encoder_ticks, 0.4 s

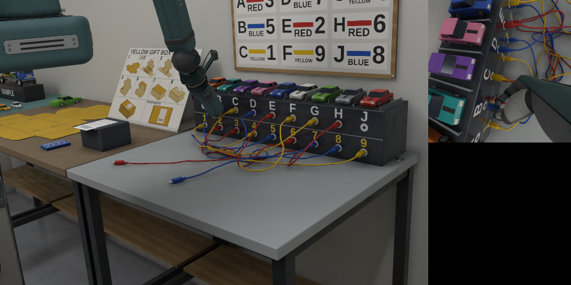R joints -34 70 91 -14 132, 581 375 95, 39 81 -44, 23 -55 -80, 0, tips 14 37 124, 16 59 126, 7 44 67. Torso joints 809. Base. Camera -28 -909 407, 41 87 -28, 89 -44 -7
1656,2842,3081,1889,3556,0,14,37,124,16,59,126,7,44,67,809,0,0,2048

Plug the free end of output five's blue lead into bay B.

1656,2830,3041,2015,3572,0,19,71,107,23,24,108,7,44,65,809,0,0,2048
